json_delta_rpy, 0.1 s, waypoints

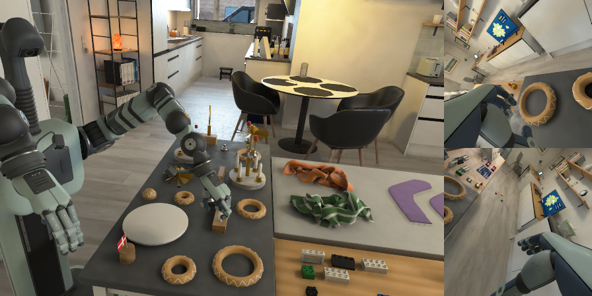R 532 -179 245, 0 0 -100, 100 0 0, 81, tips 13 -10 103, 18 89 104, 3 90 105, -11 90 102. L 630 172 117, 4 -1 -100, -99 14 -5, 26, tips 13 -13 90, 13 -66 91, 5 -37 62, -9 -34 56. Base. Camera 990 -383 616, -49 77 -41, 83 56 6

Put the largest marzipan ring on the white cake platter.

{"right": {"position": {"x": -0.1, "y": -0.2, "z": 0.0}}, "left": {"position": {"x": 30.3, "y": -1.1, "z": -56.2}, "rotation": {"roll": -0.2, "pitch": -0.9, "yaw": -2.9}, "grip": 0.24, "thumb": {"thumb_x": 0.4, "thumb_y": -3.5, "thumb_z": -0.4}, "index": {"index_x": 0.5, "index_y": 2.8, "index_z": 0.3}, "middle": {"middle_x": 0.0, "middle_y": 0.6, "middle_z": 0.4}, "ring": {"ring_x": 0.0, "ring_y": 0.0, "ring_z": -1.0}}, "base": {"forward": -0.2, "left": 0.2, "turn_left": 0.0}}
